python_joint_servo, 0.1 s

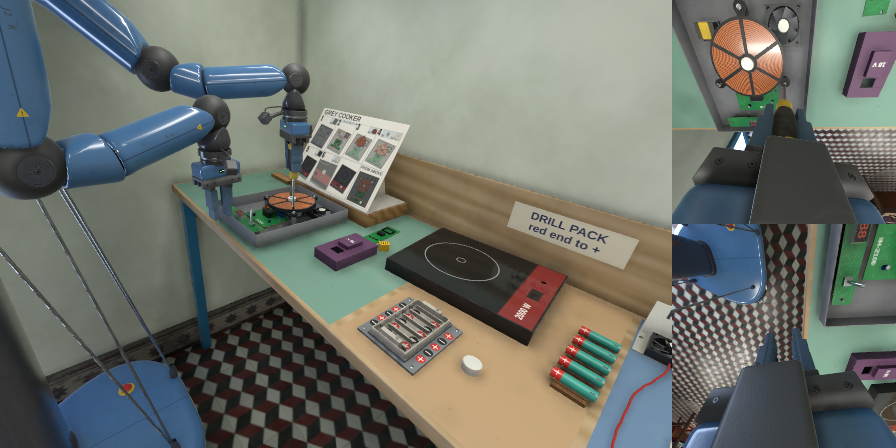R joints -16 -12 117 0 -105 -82, 350 -138 972, 0 0 -100, 99 15 0, 24. L joints -32 43 54 0 -97 20, 585 -96 1045, 0 0 -100, -20 -98 0, 30. Torso joints 845. Base. Camera 80 -840 1295, 61 67 -43, 76 -65 7
right.servo_j([-0.282, -0.202, 2.042, -0.002, -1.837, -1.436])
right.gripper.move(0.024)
left.servo_j([-0.552, 0.748, 0.940, 0.001, -1.690, 0.351])
left.gripper.move(0.030)
torso.move(0.845)
base.move(0.000, 0.000, 0.000)

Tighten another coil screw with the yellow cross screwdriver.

left.servo_j([-0.553, 0.747, 0.944, 0.003, -1.692, 0.841])
left.gripper.move(0.000)
